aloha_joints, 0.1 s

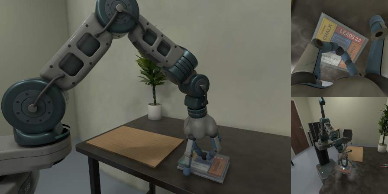R joints 6 -4 35 101 -6 29 74, 700 0 50, 27 8 -96, 31 -95 0, 16, tips 0 -17 157, 98 0 155, 0 18 157, -100 0 155. Torso joints 522. Camera 313 -456 355, 35 92 -17, 93 -36 -2
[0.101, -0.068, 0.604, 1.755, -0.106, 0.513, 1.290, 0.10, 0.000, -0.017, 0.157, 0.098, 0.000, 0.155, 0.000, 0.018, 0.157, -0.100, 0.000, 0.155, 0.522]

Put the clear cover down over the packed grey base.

[0.100, -0.067, 0.612, 1.756, -0.106, 0.504, 1.289, 0.01, 0.000, -0.006, 0.151, 0.098, 0.000, 0.155, 0.000, 0.000, 0.147, -0.100, 0.000, 0.155, 0.522]
